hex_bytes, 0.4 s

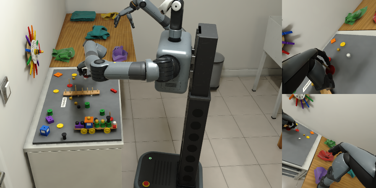R -89 770 1972, 0 100 0, -99 0 14, 96, tips 17 -13 122, 29 106 123, 6 107 125, -18 107 121. L -315 979 1649, 0 100 -1, 97 0 -26, 15, tips 16 -24 108, 26 -66 110, 6 -45 64, -14 -42 56. Base. Camera 1073, 1 55 83, 100 -3 0

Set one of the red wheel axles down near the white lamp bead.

80080080080080080000080080080080080080080080080080080080093B834A8F8058138ACFE9800800800800800800800800800800800800800800800
